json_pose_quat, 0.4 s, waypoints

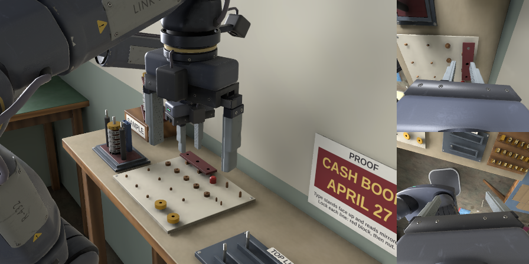R 232 -306 300, 0 0 -100, 0 -100 0, 110. L 625 16 59, 1 2 -100, 93 -38 1, 33. Camera -198 -657 567, 72 56 -41, 62 -79 0
{"right": {"position": [0.232, -0.306, 0.300], "rotation": [0.000, -1.000, 0.000, 0.001], "gripper": 0.110}, "left": {"position": [0.625, 0.016, 0.059], "rotation": [0.003, -0.829, -0.558, -0.010], "gripper": 0.033}}

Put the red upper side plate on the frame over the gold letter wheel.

{"left": {"position": [0.634, -0.001, 0.036], "rotation": [-0.001, -0.814, -0.581, -0.002]}}
